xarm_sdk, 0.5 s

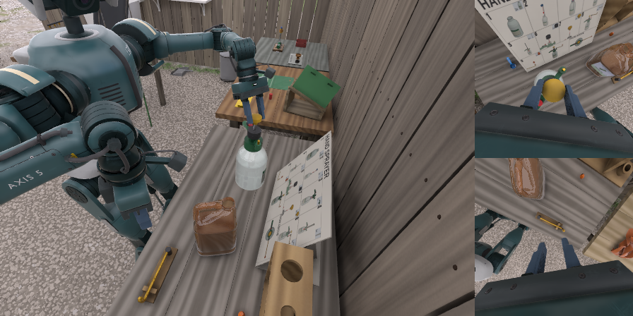R 359 -333 338, -1 0 -100, 64 -77 -1, 31. L 499 116 312, 32 -28 -91, -64 -77 1, 40. Base. Camera 594 -553 746, -16 72 -68, 97 25 3
right.set_servo_cartesian([359.4, -333.3, 338.4, -179.5, 0.2, 39.9])
right.set_gripper_position(239)
left.set_servo_cartesian([499.3, 115.8, 311.5, 179.3, -24.8, -39.5])
left.set_gripper_position(309)
base.move(0.0, 0.0, 0.0)

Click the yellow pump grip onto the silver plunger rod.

right.set_servo_cartesian([360.6, -333.3, 338.2, -179.5, 0.3, 39.9])
left.set_servo_cartesian([500.1, 116.7, 300.7, 179.2, -24.4, -39.4])
left.set_gripper_position(8)
base.move(0.1, 0.0, 0.0)
